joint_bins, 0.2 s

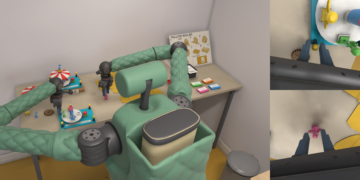R joints 104 44 -111 116 -86 76 45, 689 -156 56, 0 0 -100, 42 -91 0, 31. L joints 83 50 -87 117 84 -90 -48, 684 189 41, 0 0 -100, -91 41 0, 24. Torso joints 536. Camera -625 568 1155, 65 -49 -58, -56 -83 6

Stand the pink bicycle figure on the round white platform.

128 128 128 128 128 128 128 0 133 128 132 127 134 122 127 56 128
